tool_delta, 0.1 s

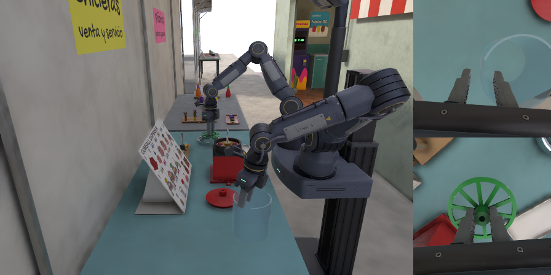R 13 491 1440, -1 100 0, 51 0 86, 20. L 110 488 758, -17 98 13, 58 -1 82, 33. Base. Camera 641, -1 34 94, 100 2 0

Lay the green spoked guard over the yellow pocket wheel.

R472477461500499496480 L500500500 B500500500
